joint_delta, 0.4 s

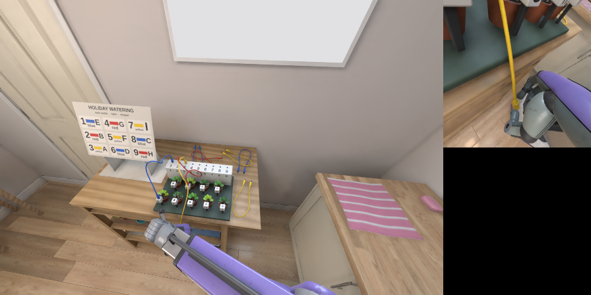R joints -78 74 53 -21 -86 143, 228 480 839, 0 29 -96, 52 -81 -25, 9, tips 18 28 104, 18 68 105, 7 36 86, -9 31 78, -19 32 70. Torso joints 700. Base. Head 18 43. Camera 34 199 1686, 70 23 -68, 31 -95 0

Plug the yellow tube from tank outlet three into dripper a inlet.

R502499503499502498494t500504500i500495499m500500500r500500500l501500500 B500500500
